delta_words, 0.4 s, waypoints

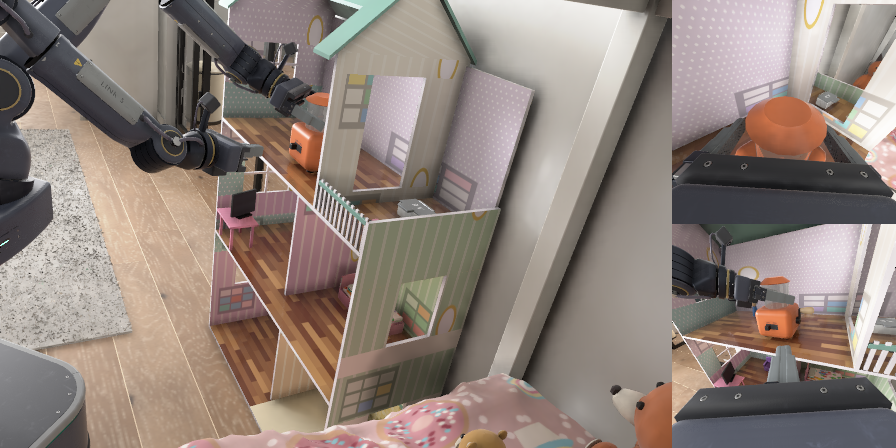R -101 369 1014, 62 18 76, 78 0 -63, 0. L 32 332 1184, 90 34 -26, -28 0 -96, 110. Camera 1161, 7 44 89, 99 -15 0

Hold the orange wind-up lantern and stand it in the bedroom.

R right 0 L up 1 tipaway 0 close 50
